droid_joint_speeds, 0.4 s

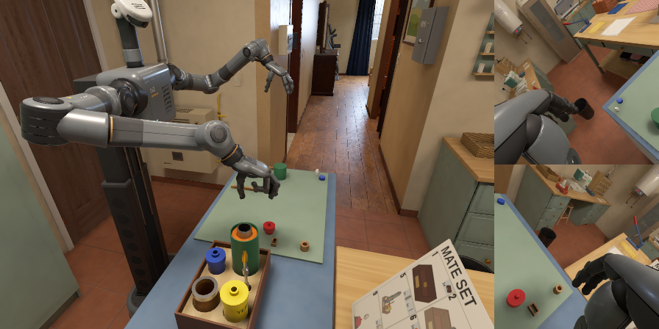R joints 3 99 -18 125 64 -40 39, 527 -358 229, 2 0 -100, 99 17 2, 66, tips 17 6 124, 27 88 125, 6 88 125, -13 40 67. L joints 30 66 -3 113 72 -86 14, 577 322 378, 0 0 -100, -94 35 0, 96, tips 17 13 122, 29 -106 123, 6 -107 125, -18 -107 121. Torso joints 801. Base. Camera 589 -1009 663, -12 88 -46, 99 11 -4

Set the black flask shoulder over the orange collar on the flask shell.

[0.83, -0.72, -0.44, -0.07, 0.66, -0.45, -1.54, 0.31, 0.000, 0.000, 0.000, 0.000, 0.000, 0.000, 0.000, 0.000, 0.000, 0.000, 0.000, 0.000, 0.01, 0.00, -0.01, 0.01, 0.00, -0.01, 0.01, 0.00, 0.000, 0.000, 0.000, 0.000, 0.000, 0.000, 0.000, 0.000, 0.000, 0.000, 0.000, 0.000, 0.000, 0.000, 0.000, 0.000]
